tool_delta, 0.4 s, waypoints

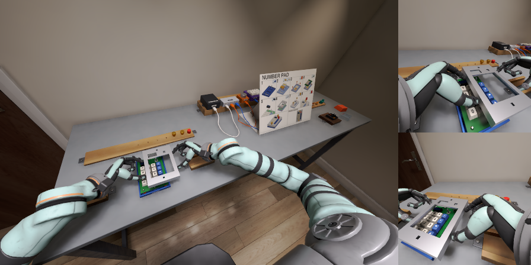R -52 428 284, -72 62 -30, -39 0 92, 39, tips 9 4 104, 10 74 105, 5 37 61. L -165 428 236, 72 62 31, 39 0 -92, 33, tips 13 -8 105, 13 -70 106, 6 -37 62. Base. Camera 489, 6 71 71, 100 -8 0

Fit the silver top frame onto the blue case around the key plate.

R512500540500501500499t504500501i502498501m500500500 L468500486499501500499t501500500i500501500m500500499 B500500500
